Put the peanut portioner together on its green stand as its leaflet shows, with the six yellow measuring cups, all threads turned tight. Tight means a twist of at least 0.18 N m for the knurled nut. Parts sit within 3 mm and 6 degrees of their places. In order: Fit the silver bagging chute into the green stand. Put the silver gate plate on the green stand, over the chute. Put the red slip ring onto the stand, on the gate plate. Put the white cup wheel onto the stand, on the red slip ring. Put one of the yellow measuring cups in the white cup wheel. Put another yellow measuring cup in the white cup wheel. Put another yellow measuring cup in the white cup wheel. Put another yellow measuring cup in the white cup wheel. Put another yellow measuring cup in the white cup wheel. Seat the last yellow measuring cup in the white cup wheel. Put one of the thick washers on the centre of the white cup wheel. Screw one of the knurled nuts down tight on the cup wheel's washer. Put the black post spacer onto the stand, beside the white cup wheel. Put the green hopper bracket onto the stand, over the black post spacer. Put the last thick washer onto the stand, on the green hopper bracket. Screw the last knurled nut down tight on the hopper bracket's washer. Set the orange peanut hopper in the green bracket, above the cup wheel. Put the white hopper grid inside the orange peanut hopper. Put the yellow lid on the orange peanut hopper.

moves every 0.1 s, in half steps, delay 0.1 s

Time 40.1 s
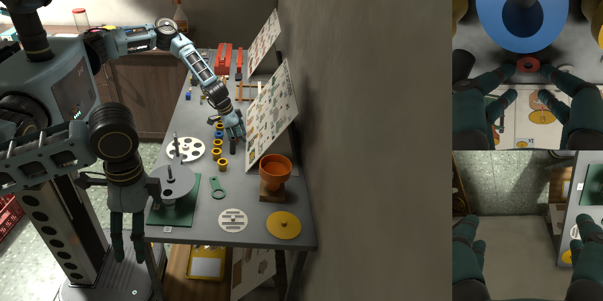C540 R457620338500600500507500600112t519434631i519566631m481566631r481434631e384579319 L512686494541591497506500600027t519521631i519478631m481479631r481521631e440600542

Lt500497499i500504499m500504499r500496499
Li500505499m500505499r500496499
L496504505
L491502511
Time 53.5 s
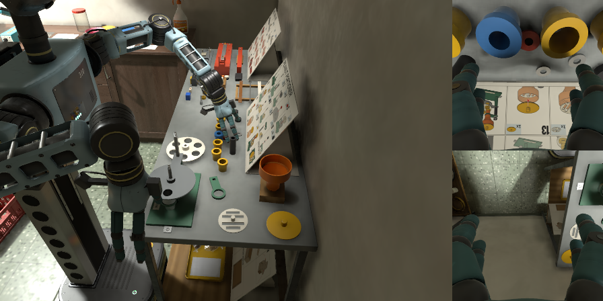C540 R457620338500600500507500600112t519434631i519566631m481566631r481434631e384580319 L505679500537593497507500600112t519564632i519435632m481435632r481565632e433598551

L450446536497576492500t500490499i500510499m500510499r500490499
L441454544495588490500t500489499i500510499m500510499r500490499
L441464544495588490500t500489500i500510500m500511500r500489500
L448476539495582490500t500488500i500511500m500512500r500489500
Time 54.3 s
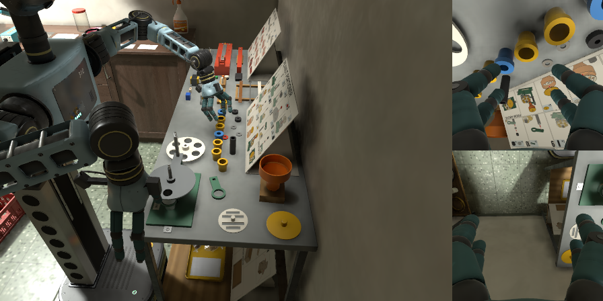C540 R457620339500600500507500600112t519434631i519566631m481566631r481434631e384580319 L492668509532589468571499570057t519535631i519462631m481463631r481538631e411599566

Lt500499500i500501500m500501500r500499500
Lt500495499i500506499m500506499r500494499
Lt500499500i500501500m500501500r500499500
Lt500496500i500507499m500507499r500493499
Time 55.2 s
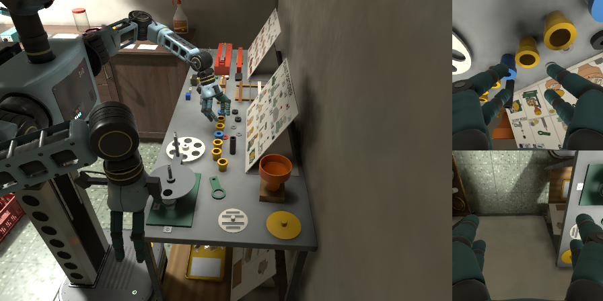C540 R457620339500600500507500600112t519434631i519566631m481566631r481434631e384580319 L492671509530589466575500566045t519530631i519469631m481470631r481531631e412599565

L513544482500502500500
L509534487
L504522493
hold
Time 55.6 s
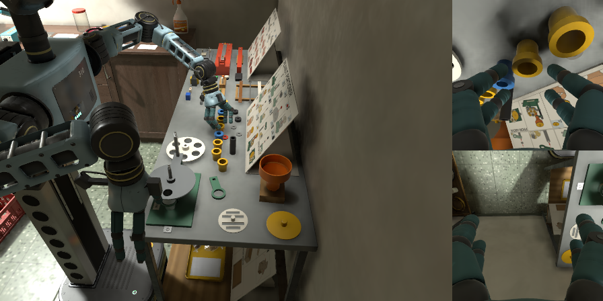C540 R457620338500600500507500600112t519434631i519566631m481566631r481434631e384580319 L494678506529589466575500566046t519531631i519469631m481469631r481531631e417600562

hold
Lt500494500i500506500m500506500r500494500
Lt500488500i500512500m500512500r500488500
Lt500488500i500512500m500512500r500488500
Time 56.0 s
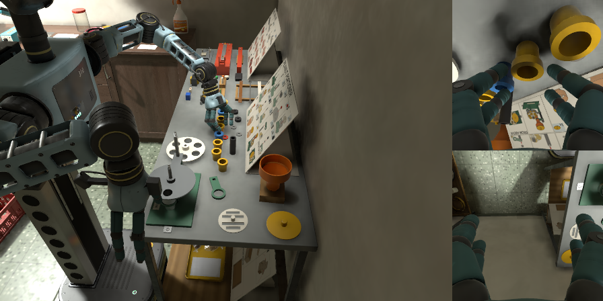C540 R457620338500600500507500600112t519434631i519566631m481566631r481434631e384580319 L495680506530589466575500566044t519529631i519470631m481470631r481530631e418601562

Lt500492500i500509500m500512500r500488500
Lt500498499i500505498m500501499r500499499
Lt500495498i500511496m500503498r500497498
Lt500492496i500516494m500506496r500494496
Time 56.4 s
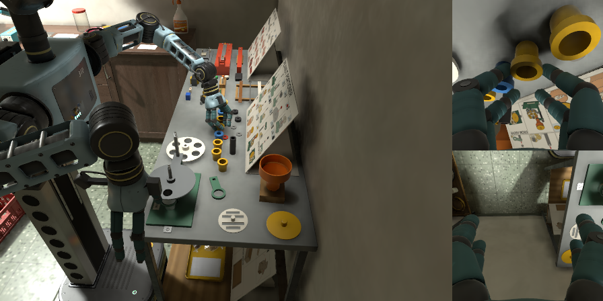C540 R457620338500600500507500600112t519434631i519566631m481566631r481434631e384580319 L494680506530589466575500566033t519523632i519474632m481483631r481517631e418601562

Li500515495m500507497
Lt500489497i500516496m500507498r500493498
hold
hold
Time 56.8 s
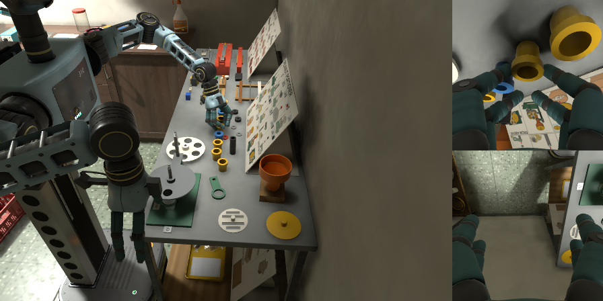C540 R457620338500600500507500600112t519434631i519566631m481566631r481434631e384580319 L495680506530589466575500566032t519523630i519476631m481488628r481512627e418601562

hold
L497480500
L492464503
L467454517
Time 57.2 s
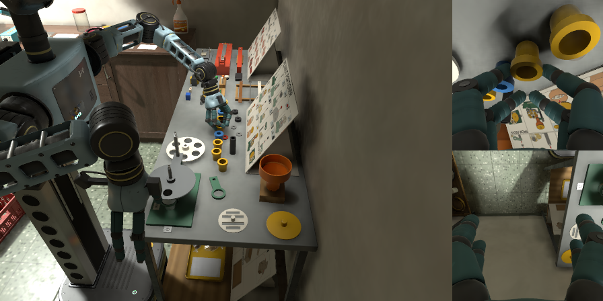C540 R457620338500600500507500600112t519434631i519566631m481566631r481434631e384580319 L494678506530589466575500566032t519522631i519475632m481491627r481509627e418601562

L439456532
L411472545
L399490553500498500500
L414512545
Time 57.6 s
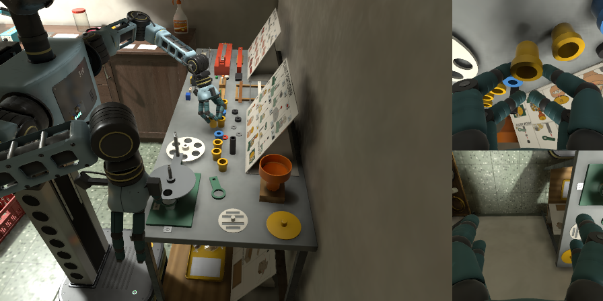C540 R457620338500600500507500600112t519434631i519566631m481566631r481434631e384580319 L485672511530589466575500566032t519522631i519475632m481491627r481509627e408600567

L439526532
L464524517
hold
hold
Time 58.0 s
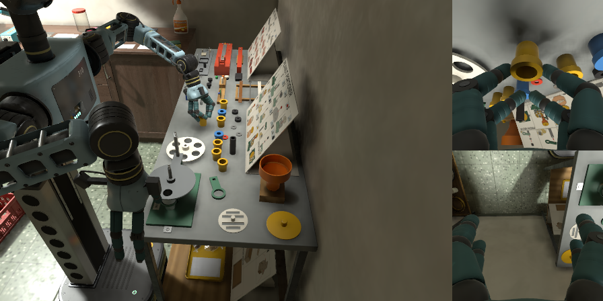C540 R457620339500600500507500600112t519434631i519566631m481566631r481434631e384580319 L476676516531589466575500567032t519522631i519475632m481491627r481509627e396602570

hold
hold
hold
hold
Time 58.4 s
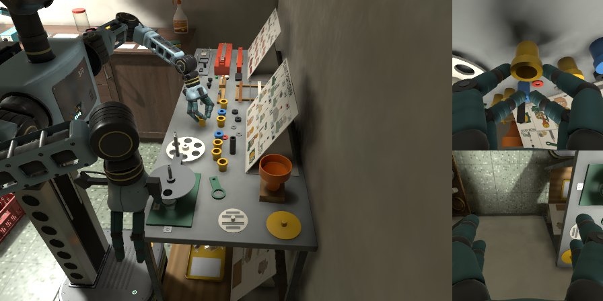C540 R457620339500600500507500600112t519434631i519566631m481566631r481434631e384580319 L475676516530589466575500567032t519522631i519475632m481491627r481509627e395603570

L500504500499502502500
L500508500
L500510500497502503500
L502512501
L502512501
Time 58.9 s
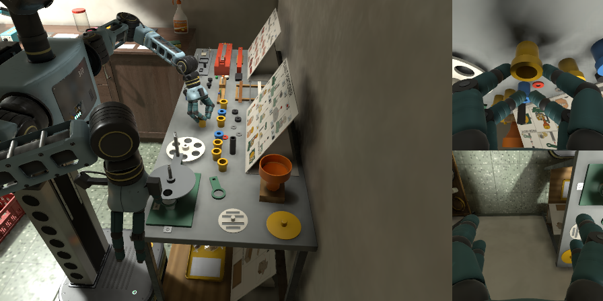C540 R457620339500600500507500600112t519434631i519566631m481566631r481434631e384580319 L476677516529589465575501566032t519522631i519475632m481491627r481509627e396603570

L499512502499500502500
L497512500
L497512500
hold
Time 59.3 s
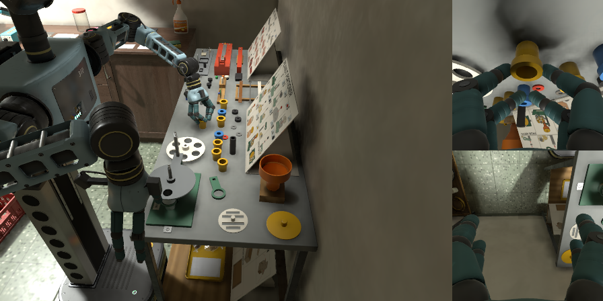C540 R457620339500600500507500600112t519434631i519566631m481566631r481434631e384580319 L476679516528589465575502566032t519522631i519475632m481491627r481509627e397603570

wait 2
Lt500493498i500513496
Lt500498500i500504499
Lt500501500i500499500m500499500r500501500
Lt500503500i500497500m500497500r500503500
Lt500505500i500495500m500494501r500506501
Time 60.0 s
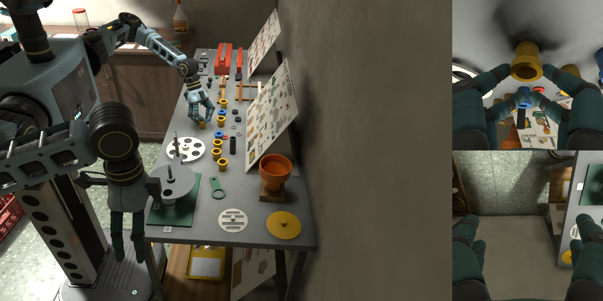C540 R457620338500600500507500600112t519434631i519566631m481566631r481434631e384580319 L476680516528589465575502566034t519523631i519474631m481491627r481509627e398603570

Lt500508500i500493500m500485503r500515503
Lt500504500i500497500m500485503r500515503
Li500501499m500487502r500513502
L497496500m500492501r500508501
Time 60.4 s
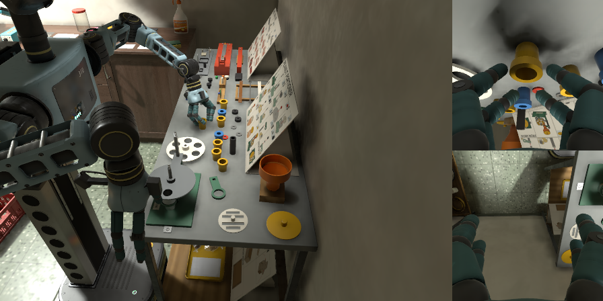C540 R457620339500600500507500600112t519434631i519566631m481566631r481434631e384580319 L476680516528589465575503566046t519530631i519468631m481479630r481521630e398603570

L499486502i500502500
L499474502
L499476502
L497484500
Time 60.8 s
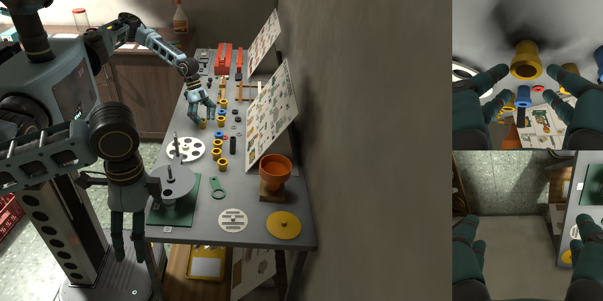C540 R457620339500600500507500600112t519434631i519566631m481566631r481434631e384580319 L476679516528589465575502566044t519530631i519470631m481471630r481529630e397603570

hold
hold
hold
Lm500499501r500501501
Lt500505502i500495501m500494502r500506502
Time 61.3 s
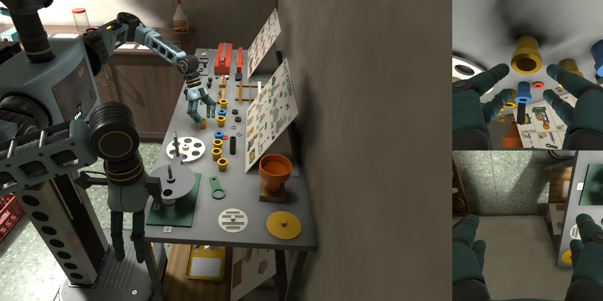C540 R457620339500600500507500600112t519434631i519566631m481566631r481434631e384580319 L476677516528589465575503566044t519530631i519470631m481471631r481529631e397603570

Lt500517503i500483503m500482503r500518503
Lt500528501i500472501m500472501r500528501
Lt500528499i500469499m500470499r500530499
Lt500519497i500478497m500478497r500522497
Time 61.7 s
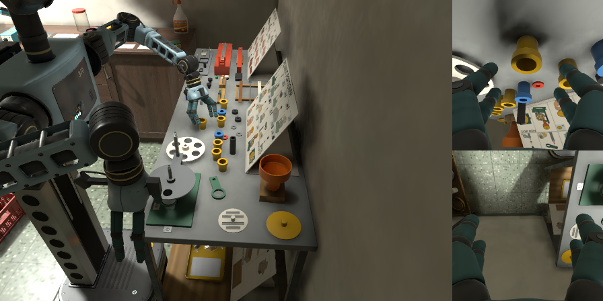C540 R457620339500600500507500600112t519434631i519566631m481566631r481434631e384580319 L476677516528589465575503566075t519547634i519456634m481456634r481544634e397603570

hold
hold
hold
L500478500502502501500t500501500m500499500
L505460497503508503500t500494500i500506500m500506500r500494500
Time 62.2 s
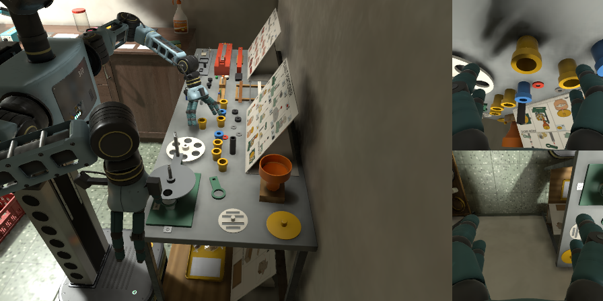C540 R457620339500600500507500600112t519434631i519566631m481566631r481434631e384580319 L476677516528589465575503566112t518565631i519435631m481434631r481566631e397603570

L522456490512530508500t500487500i500512500m500513500r500487500
Re503498503 L541466480522554511500t500488500i500512500r500488500e594474473
L562486471531576513500t500489500i500511500m500511500r500489500
L574504466539590513500t500488498i500511500m500512500r500489500
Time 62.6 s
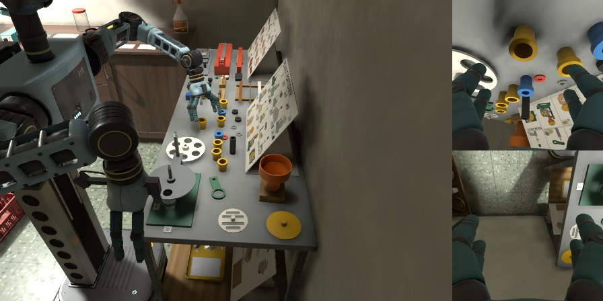C540 R457620339500600500507500600112t519434631i519566631m481566631r481434631e384580319 L478672515521592466583502556094t519554631i519444631m481444631r481556631e402601569

L578516462543598508500t500488493i500511496m500512495r500488495
L575524459544598504500t500486486i500511491m500511490r500489490
L568530461543592500500t500485483i500515484m500517482r500483482
L558536466538582496500t500488487i500515484m500514485r500486485
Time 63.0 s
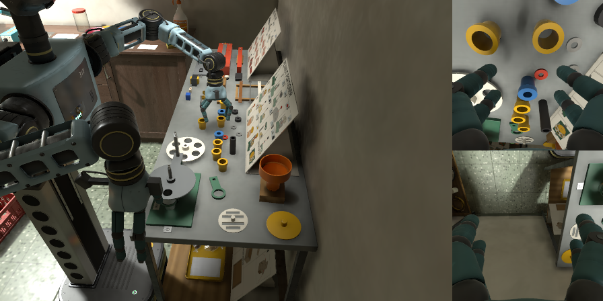C540 R458620339500600500507500600112t519434631i519566631m481566631r481434631e384580319 L490673510501598481600500509065t519539624i519458628m481458627r481542627e426597557

L543542474528560492500t500492491i500512487m500511488r500489488
L527544484518540494500t500497497i500508491m500504495r500496495e543510450
L514532493t500498498i500502496m500502497r500497497
L503520500i500502498m500502498r500497498
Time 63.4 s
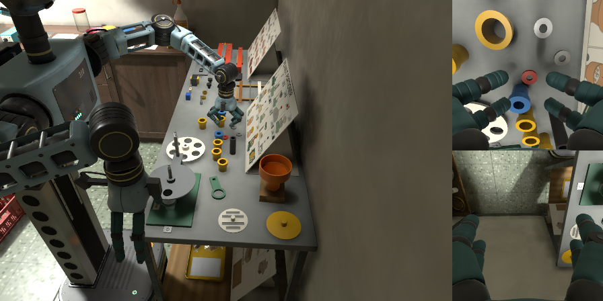C540 R457620338500600500507500600112t519434631i519566631m481566631r481434631e384580319 L498679505499600498596501472036t519526610i519473612m481473612r481527612e438597545

Lt500498499m500503499r500497499
Lt500499500m500502499r500499499
Lt500498499i500503499m500503499r500498499
Lt500501500i500500499m500500499r500500499
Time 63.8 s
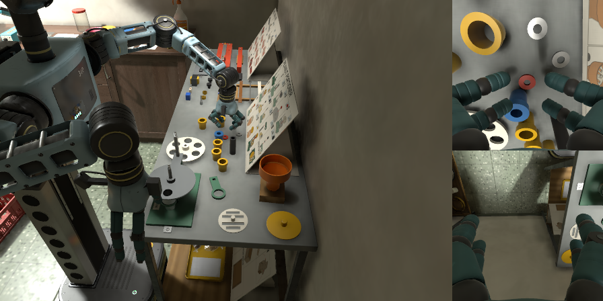C540 R457620338500600500507500600112t519434631i519566631m481566631r481434631e384580319 L499682505500600500595500468033t519524609i519475610m481475610r481525610e439598543

L499502502t500501500
L499518502i500499500
L497536500
L497550500498500499500
L497554500
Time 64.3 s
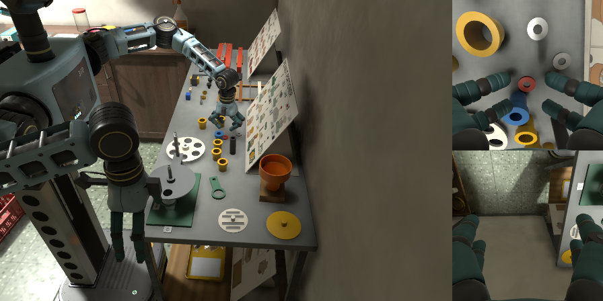C540 R457620338500600500507500600112t519434631i519566631m481566631r481434631e384580319 L499683505500600500595500468033t519525609i519475609m481475609r481525609e439599543

L496546502
L496534502
L496524502
L497518500
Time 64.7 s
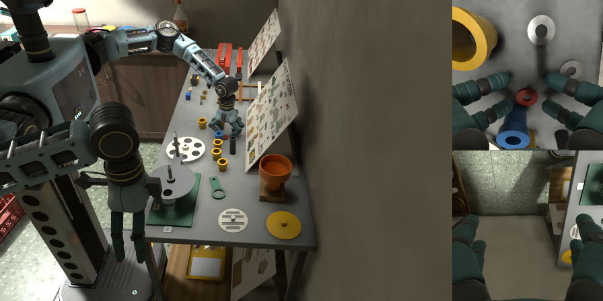C540 R457620338500600500507500600112t519434631i519566631m481566631r481434631e384580319 L499691505500600500595500468033t519525609i519475609m481475609r481525609e440602542

hold
hold
hold
hold
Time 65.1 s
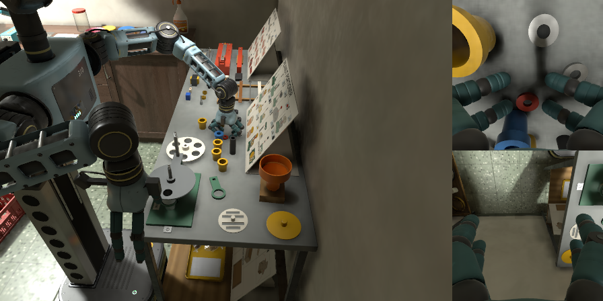C540 R457620338500600500507500600112t519434631i519566631m481566631r481434631e384580319 L499694505500600500595500468033t519525609i519475609m481475609r481525609e440603541

Lt500495500i500505500m500505500r500495500
L499502502
Lt500495500i500505500m500505500r500495500
L499500502t500495500i500505500m500505500r500495500
Lt500495500i500504500m500505500r500495500
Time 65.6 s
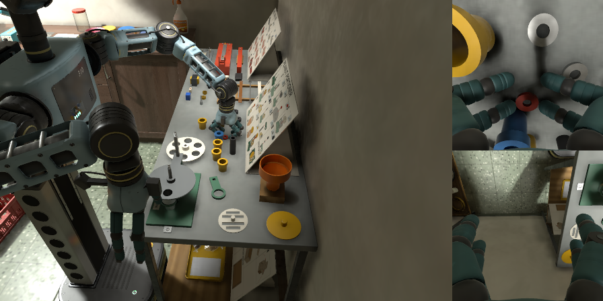C540 R457620338500600500507500600112t519434631i519566631m481566631r481434631e384579319 L499694505500600500595499468024t519520609i519480609m481480609r481520609e440603541

Lt500495500i500504500r500495500
Lt500495500i500504500m500499500r500501500
Lt500495500i500504500
Lt500495501i500504501m500499500
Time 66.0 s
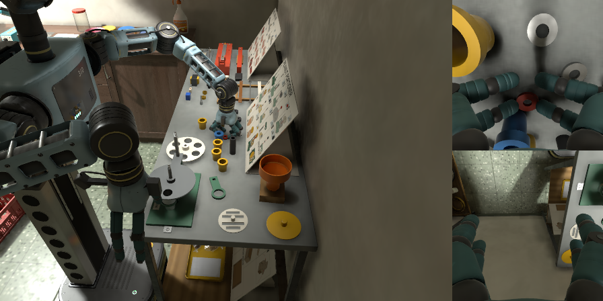C540 R457620338500600500507500600112t519434631i519566631m481566631r481434631e384580319 L499694505500600500595499468013t519514609i519484608m481482609r481518609e440603541

Lt500495500i500504500
Lt500495500i500505500
Lt500495500i500505500
Li500505500
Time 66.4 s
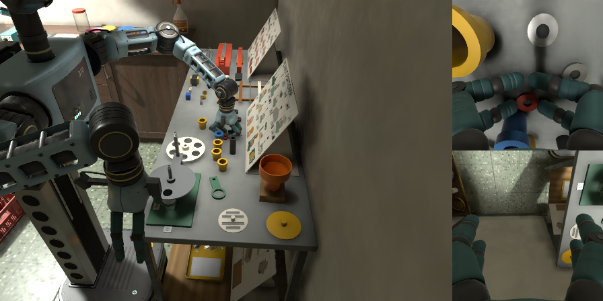C540 R457620338500600500507500600112t519434631i519566631m481566631r481434631e384580319 L499694505500600500595500468004t519508609i519489609m481481609r481519609e440603541

Li500505500
Lt500499499i500502499m500502499r500498499
L499502502t500498498i500503497m500504498r500496498
hold
Lt500497498i500503497m500504498r500496498
Lm500503499r500497499
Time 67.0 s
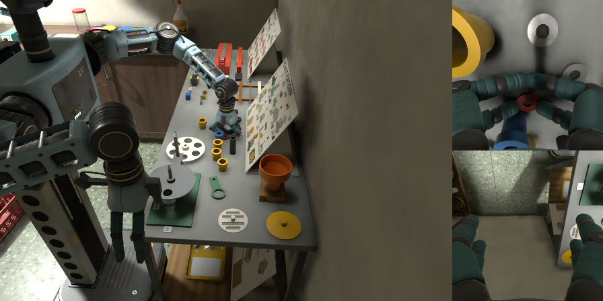C540 R457620338500600500507500600112t519434631i519566631m481566631r481434631e384580319 L499694505500600500595500468000t519505609i519492608m481484607r481516607e440603541

Lt500497498i500504497m500503499r500497499
L499500502t500497498i500505497m500504499r500496499
Lm500505498
Lt500496497i500506496r500495498
Li500507496m500506497r500494497
Lt500495497i500507495m500507497r500493497
L499498502t500498499i500503498m500503499r500497499
L499494502t500500499i500500499m500501500r500499500
L499490502t500500499
L499484502t500500499
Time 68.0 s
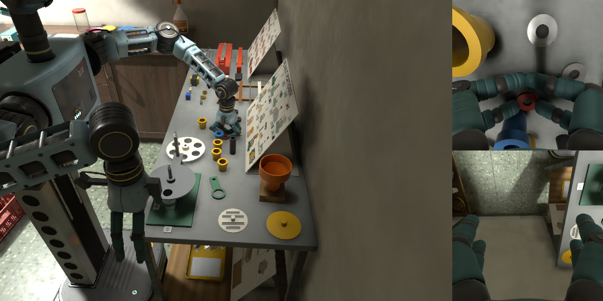C540 R457620338500600500507500600112t519434631i519566631m481566631r481434631e384580319 L499693505500600500595500468000t519505609i519492609m481484608r481516608e440603541

L497474500
L497452500
L497428500
L497406497500498500500
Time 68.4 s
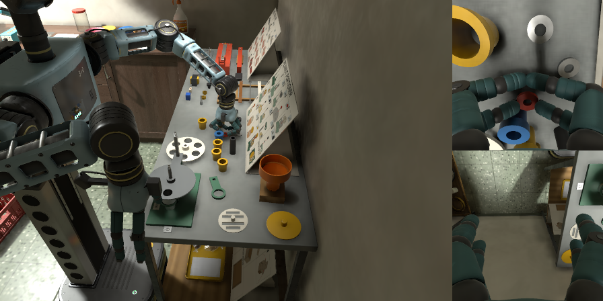C540 R457620338500600500507500600112t519434631i519566631m481566631r481434631e384580319 L499689505501600500595499468000t519505608i519492608m481484608r481516608e440602542

L489398485500494500500
L477406462500486500500
L464418437499476502500
L455432417500470503500
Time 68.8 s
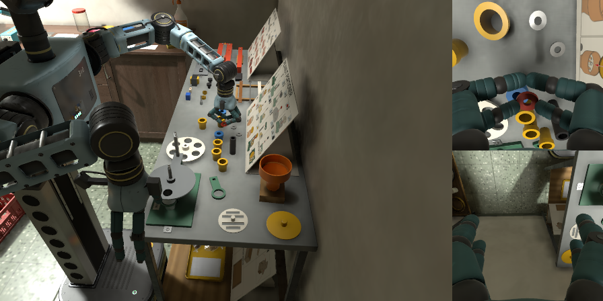C540 R457620338500600500507500600112t519434631i519566631m481566631r481434631e384580319 L497674502501600499596499472000t519505608i519492608m481484608r481516608e437596545

L450440407500466503500e512464476
L447446405502464501500
L447448405500462500500
L446448403499462502500
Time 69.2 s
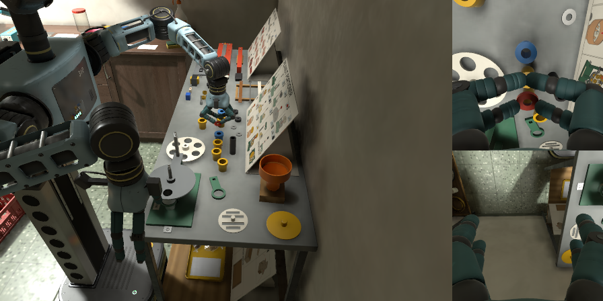C540 R457620338500600500507500600112t519434631i519566631m481566631r481434631e384580319 L490664487501600500600499490000t519505608i519492608m481484608r481516608e439590543

L446448403499462502500t500499500
L447448402499462502500
L446450403499462502500
L447448402499462502500i500502499
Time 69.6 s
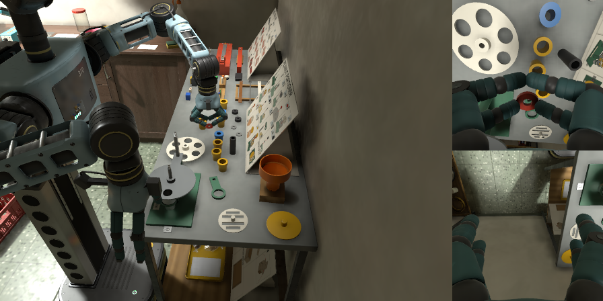C540 R457620338500600500507500600112t519434631i519566631m481566631r481434631e384580319 L482656472501600500599499511000t519505609i519492608m481484608r481516608e441585537

L446450403499464502500e519464438
L446450403499464502500
L447450405500464500500
L446452403500462500500
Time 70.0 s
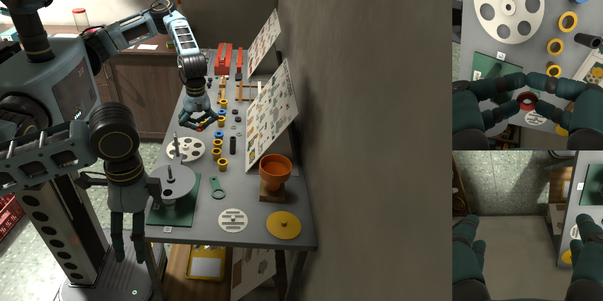C540 R457620338500600500507500600112t519434631i519566631m481566631r481434631e384579319 L474648456501600500595499531000t519505609i519492608m481484608r481516608e444580528

L444454402497462500500
L446464401497460500500t500498499
L444476399497460500500
L444494399499460502500
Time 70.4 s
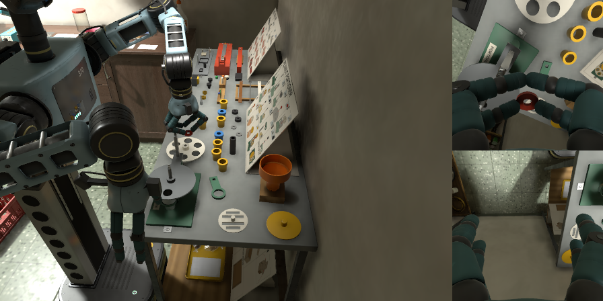C540 R457620338500600500507500600112t519434631i519566631m481566631r481434631e384579319 L467642443501600500588499548000t519505609i519492608m481484608r481516608e446574516

L443508398500462500500t500499499
L444520399500462500500
L448528408498464499500
L459536428497472500500
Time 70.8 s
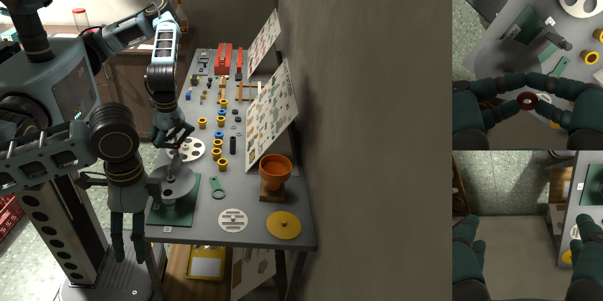C540 R457620338500600500507500600112t519434631i519566631m481566631r481434631e384579319 L457643424501600501574499568000t519505609i519492608m481484608r481516608e447573500

L471538454497480500500
L484528476
hold
hold
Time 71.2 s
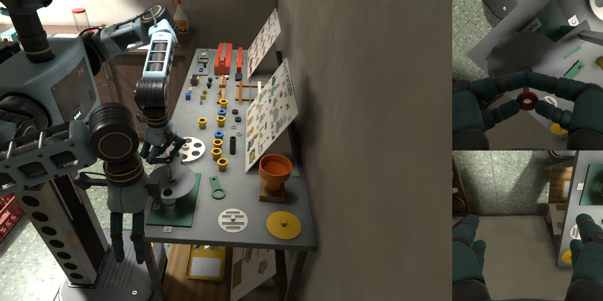C540 R457620338500600500507500600112t519434631i519566631m481566631r481434631e384579319 L453648416500600501566499575000t519505609i519492608m481484608r481516608e447575491

Li500501499
L497500503
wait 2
L498504506
L496508505502500501500
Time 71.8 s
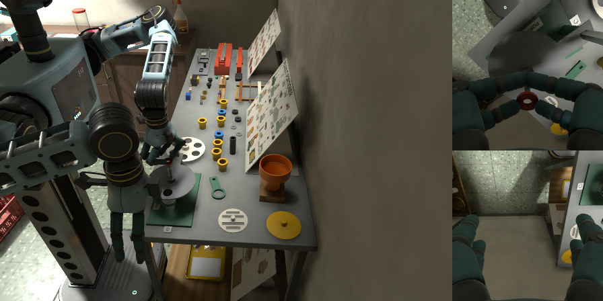C540 R457620338500600500507500600112t519434631i519566631m481566631r481434631e384579319 L453648416501600500566499575000t519505608i519492608m481484608r481516608e447575490

L496512505504500501500
L496514505
L497514503
L497514503
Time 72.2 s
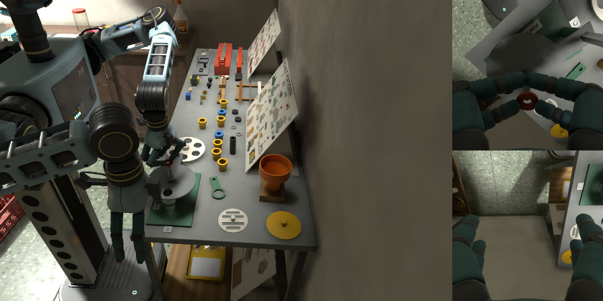C540 R457620338500600500507500600112t519434631i519566631m481566631r481434631e384579319 L453650416500600502566498575000t519505608i519492608m481484608r481516608e447576490

L497514503
L497514503
L497514503
L497514503
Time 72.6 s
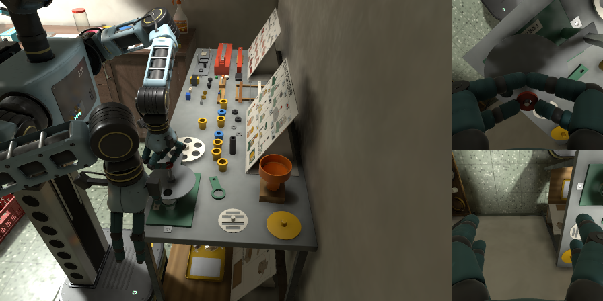C540 R457620338500600500507500600112t519434631i519566631m481566631r481434631e384579319 L453653416500600502566498575000t519505608i519492608m481484608r481516608e447577489

L497514503
L497514503
L497514503
L497514503
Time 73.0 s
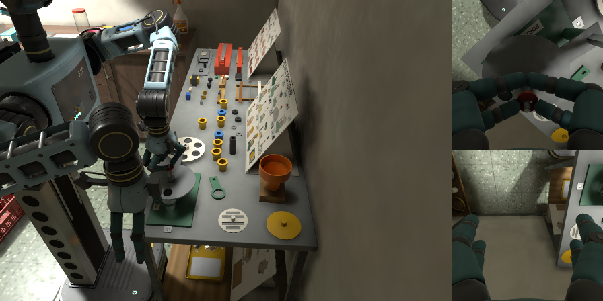C540 R457620338500600500507500600112t519434631i519566631m481566631r481434631e384579319 L453655416500600502566498575000t519505608i519492608m481484608r481516608e448578489

L497514503
L497514503
L499514502
L499512502
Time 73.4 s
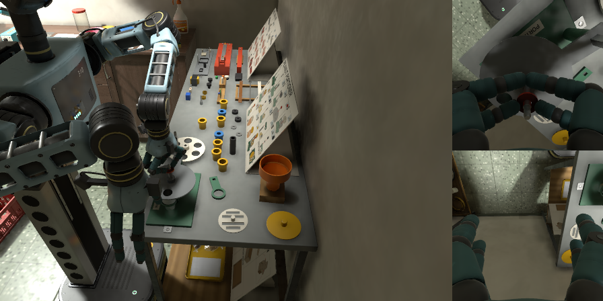C540 R457620338500600500507500600112t519434631i519566631m481566631r481434631e384579319 L453657417500600502566498575000t519505608i519492608m481484608r481516608e448579488

L499512502i500502499
L497512503
L497514503
L497514503
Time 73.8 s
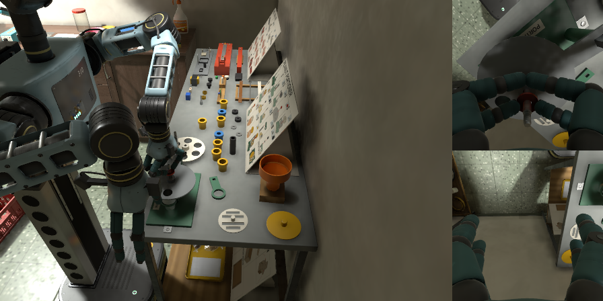C540 R457620338500600500507500600112t519434631i519566631m481566631r481434631e384579319 L453660417500600502566498575000t519505608i519492608m481484608r481516608e448580488

L499514502
L499514502
L497514503
L497514503
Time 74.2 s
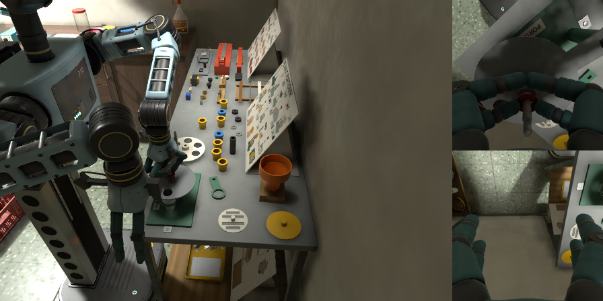C540 R457620338500600500507500600112t519434631i519566631m481566631r481434631e384579319 L453662416500600502566498575000t519505608i519492608m481484608r481516608e448581488

L497510503
hold
L499502502
hold
